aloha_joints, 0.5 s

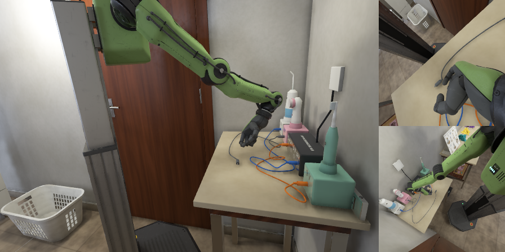R joints 43 7 26 -105 -75, 419 -270 75, -65 -57 -49, -13 73 -67, 14, tips 18 26 107, 17 68 108, 6 43 74, -10 41 66. Torso joints 870. Base. Camera -56 -829 373, 37 89 -27, 91 -40 -9
[0.743, 0.115, 0.447, -1.833, -1.301, 0.15, 0.018, 0.026, 0.107, 0.017, 0.068, 0.108, 0.006, 0.043, 0.074, -0.010, 0.041, 0.066, 0.870, 0.000, 0.000, 0.000]

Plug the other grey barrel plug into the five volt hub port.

[0.731, 0.070, 0.433, -1.944, -2.061, 0.15, 0.018, 0.026, 0.107, 0.018, 0.068, 0.108, 0.006, 0.043, 0.074, -0.010, 0.041, 0.067, 0.870, 0.000, 0.000, 0.000]
